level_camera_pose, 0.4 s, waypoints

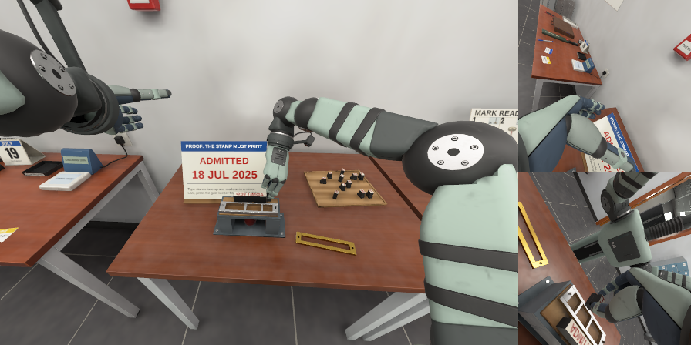R 29 314 323, -27 96 2, -5 0 -100, 4, tips 13 28 104, 13 52 105, 5 37 53, -9 36 47. L -200 94 320, 38 22 90, 87 -42 -26, 81, tips 13 10 103, 18 -89 104, 3 -89 105, -11 -90 102. Base. Camera 474, 0 61 79, 100 0 0
R507578331473596502495500400004t500500500i500500500m500500500r500500500 L450523330538522590587458474081t500500500i500500500m500500500r500500500 B500500500

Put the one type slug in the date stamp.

R508580331474596504495503400000t501512496i501490497
